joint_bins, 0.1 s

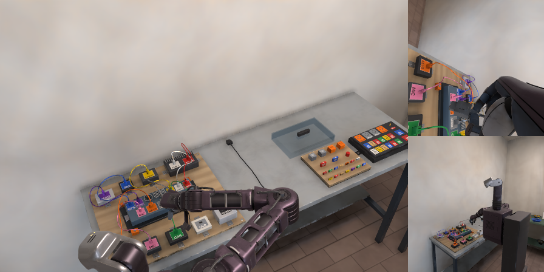R joints 91 74 -101 130 46 -44 23, 474 -202 253, 38 -16 -91, 68 72 16, 0, tips 14 31 90, 16 44 91, 5 38 53, -8 35 48, -18 34 43. Torso joints 774. Base. Camera -355 4 1311, 70 -29 -65, -43 -90 -6

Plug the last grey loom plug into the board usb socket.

123 132 125 121 120 146 115 0 128 128 128 128 128 128 128 128 128 128 128 128 128 128 128 128 128 128 128
